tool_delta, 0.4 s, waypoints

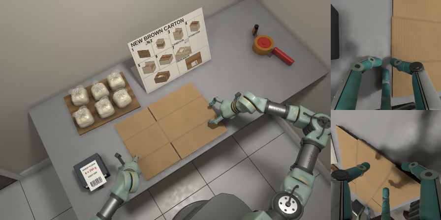R 248 1202 507, -44 88 17, 39 36 -85, 80, tips 0 -49 147, 42 24 147, -42 24 147. L -157 1222 250, -6 89 45, 44 -38 81, 22, tips 0 19 146, 16 -9 146, -16 -9 146. Base. Camera 1252, 0 92 40, 100 0 0

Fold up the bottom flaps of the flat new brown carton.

R501502505500500500501t500500500i500500500m500500500 L498497507t500501500i500500500m500500500
